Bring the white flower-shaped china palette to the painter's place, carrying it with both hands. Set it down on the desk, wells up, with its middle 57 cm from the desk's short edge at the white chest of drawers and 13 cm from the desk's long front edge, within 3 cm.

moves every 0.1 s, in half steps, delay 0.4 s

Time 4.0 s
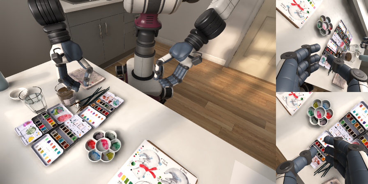C544 R455583344529595485406524475010t500484643i523511645m500511645r477511645e416496425 L522580348443577473419441501008t500515643i523489645m500489645r477489645e596493422

R500492482517494490500t500498501 L460502475516490500500t500502501
R499496490511498493500t500498501 L474500485510492501500
L489498491
hold
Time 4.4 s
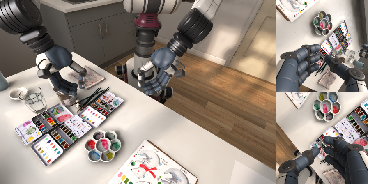C544 R455581339539592507411540476010t500485644i523512646m500512646r477512646e425508413 L508581341446583484419444481012t500516645i523486646m500486646r477486646e576504417

R500500500i500501500m500501500r500501500
hold
R500504500 L500502500
R500514500e503504496 L500514500e498506496
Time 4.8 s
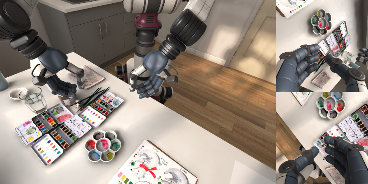C544 R455580338541591511412542477012t500484645i523514646m500514646r477514646e429513410 L506581339446583485420444477012t500516645i523486646m500486646r477486646e571509416

R500528498502500500500e505510491 L500528498502500500500e495514493
R500542498e500514486 L500544498e498518486
R499556496502500502500e496516486 L501558496502500500500e500522482
R500556498e496516484 L501556496e500522482
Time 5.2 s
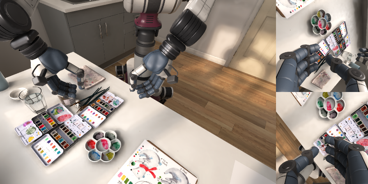C544 R455582338541591510412542477013t500484645i523514646m500514646r477514646e429513410 L506582339446583485420444478012t500516645i523486646m500486646r477486646e571509416

R500546502502500500500e494514487 L500546502e502518482
R498538500e492512487 L500538500502500500500e504514483
R498540498e490514487 L500540500e506516481
R500542498e492514487 L500544500e506516481
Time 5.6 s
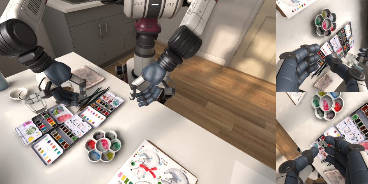C544 R455595338540591512412542478013t500484645i523514646m500514646r477514646e429517407 L506595339446583486420444477012t500516645i523486646m500486646r477486646e570515413

R502538500e493512489 L500538500e506514481
R500536502e493512489 L500536500e504514481
R500538500e494514489 L500536500e504514481
R500536500e496514488 L500536500e504514483
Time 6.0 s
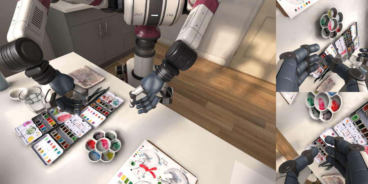C544 R455604338541590513412542478013t500484645i523514646m500514646r477514646e428520404 L506604339446583487420445476012t500516645i523486646m500486646r477486646e571518409

R500528500e497510490 L500528500e504512485
R500526500e497510490 L500526500e502510486
R498530502e499510490 L500530500498500500500e502512486
R498528500498500500500e503506494 L500528500e503508490
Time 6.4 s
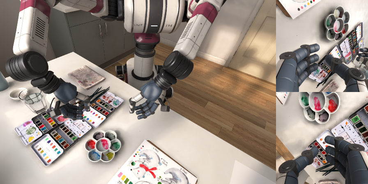C544 R455611338541591513412542478013t500484645i523514646m500514646r477514646e426523401 L506611339446583487420445476012t500516645i523486646m500486646r477486646e572521405

R500512500e506498499 L500512502498500500500e501502496
R500496502496500499500e510490503 L500496502496502501500
R500490502 L500490502e494494503
L500500502500500500500e490498503
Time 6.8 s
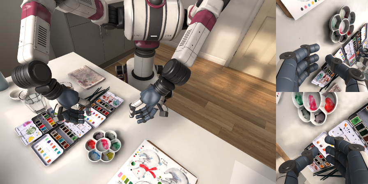C544 R454618338541591512412542478013t500484645i523514646m500514646r477514646e426525400 L506618339446583486420444476012t500516645i523486646m500486646r477486646e573523402

L498502500e494502499
Le499506496
hold
hold
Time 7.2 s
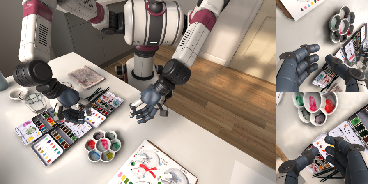C544 R455616338541591510412542477013t500484645i523514646m500514646r477514646e428522401 L506616339446583484420444478012t500516645i523486646m500486646r477486646e572522403

hold
Le513506492
Le528512486
Le538518485
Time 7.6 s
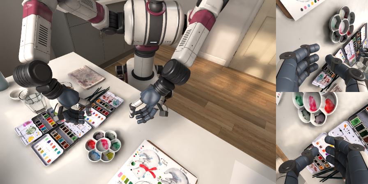C544 R455616338541591510412542477013t500484645i523514646m500514646r477514646e428523400 L506616339446583485420444478012t500516645i523486646m500486646r477486646e572522403

Le538520483
Le538520485
Le540524485
Le536528483
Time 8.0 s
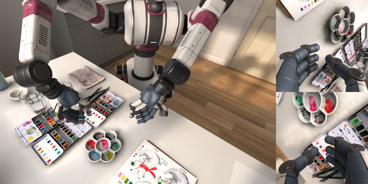C544 R455617338541591510412542477013t500484645i523514646m500514646r477514646e427523400 L506617339446583485420444478012t500516645i523486646m500486646r477486646e577524401

L500504498e534528485
Le534530485
R499502496 L498500496e526530486
R500510486 L494508487e506528487
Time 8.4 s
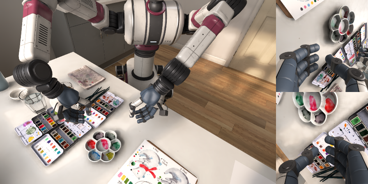C544 R455617338541591510412542477013t500484645i523514646m500514646r477514646e428523400 L506617339446583485420444478012t500516645i523486646m500486646r477486646e586529397

R500516468 L485516474e482532484
R501524445 L472524455e463550479
R502536425 L464536436e446572475
R503544411 L456546423e428592475
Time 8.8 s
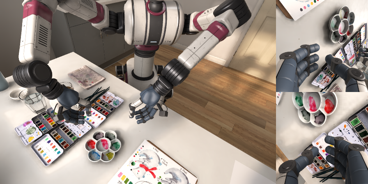C544 R455617337541591510412542477013t500484645i523514646m500514646r477514646e428524399 L505617338446583485420444478012t500516645i523486646m500486646r477486646e590535395

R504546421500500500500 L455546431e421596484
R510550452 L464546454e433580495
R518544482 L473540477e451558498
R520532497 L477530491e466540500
